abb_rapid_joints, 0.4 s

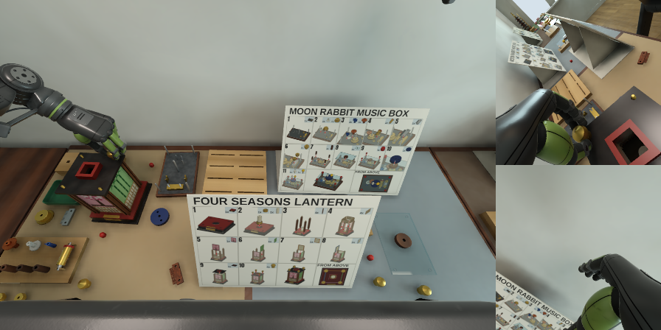R joints 116 48 -73 82 81 -98 32, 530 -289 571, -1 0 -100, 100 0 -1, 96, tips 15 -12 123, 21 106 124, 4 106 125, -13 107 122, -28 104 102. L joints 88 63 -101 70 132 -81 -100, 459 379 216, 1 -1 -100, 17 99 -1, 18, tips 16 -30 124, 23 -62 125, 6 -63 125, -10 -42 56, -22 -42 51. Torso joints 474. Base. Head 0 55. Camera 96 1 682, 57 0 -82, 0 -100 0
T_ROB_R: MoveAbsJ [115.8,48.3,-72.8,82.4,81.5,-97.8,32.3], vmax, fine, tool0;
T_ROB_R: g_MoveTo 96.0;
T_ROB_R: Set_thumb [15.0,-12.1,123.1];
T_ROB_R: Set_index [21.1,105.7,124.2];
T_ROB_R: Set_middle [4.0,106.4,125.3];
T_ROB_R: Set_ring [-12.5,106.7,121.6];
T_ROB_R: Set_little [-28.1,104.4,102.2];
T_ROB_L: MoveAbsJ [88.3,63.4,-101.4,70.3,131.8,-81.4,-100.5], vmax, fine, tool0;
T_ROB_L: g_MoveTo 17.8;
T_ROB_L: Set_thumb [15.9,-29.9,124.1];
T_ROB_L: Set_index [23.2,-62.4,125.3];
T_ROB_L: Set_middle [6.5,-63.2,125.3];
T_ROB_L: Set_ring [-10.4,-42.3,56.0];
T_ROB_L: Set_little [-21.8,-41.6,50.7];
Set_torso [474.0];
Set_base [0.0,0.0,0.0];
Set_head [0.1,55.0];

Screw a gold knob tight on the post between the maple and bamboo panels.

T_ROB_R: MoveAbsJ [115.5,48.8,-72.8,83.1,81.5,-97.6,32.6], vmax, fine, tool0;
T_ROB_R: Set_thumb [14.9,-12.0,123.1];
T_ROB_R: Set_index [21.1,105.6,124.3];
T_ROB_R: Set_middle [3.9,106.3,125.3];
T_ROB_R: Set_ring [-12.6,106.7,121.6];
T_ROB_L: MoveAbsJ [88.4,48.8,-103.1,57.6,121.3,-104.9,-138.5], vmax, fine, tool0;
T_ROB_L: g_MoveTo 3.2;
T_ROB_L: Set_thumb [14.2,-37.8,122.0];
T_ROB_L: Set_index [23.2,-59.2,124.3];
T_ROB_L: Set_middle [6.3,-58.4,123.6];
T_ROB_L: Set_ring [-10.6,-42.5,55.8];
T_ROB_L: Set_little [-21.4,-41.6,50.6];
Set_torso [477.5];
Set_base [-0.1,-0.2,0.0];
Set_head [-0.1,54.9];
